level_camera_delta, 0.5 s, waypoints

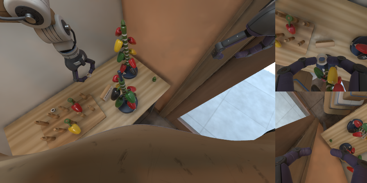R 264 219 222, -1 99 15, -100 0 -9, 39, tips 0 -28 130, 0 27 131. L -245 411 293, -1 100 2, 45 -1 89, 20, tips 0 20 129, 0 -16 130. Base. Camera 1436, 0 89 45, 100 0 0

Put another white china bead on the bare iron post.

R501500500500500500501t500500500i500501500 L635368459498500499485t500489494i500517491 B500500500
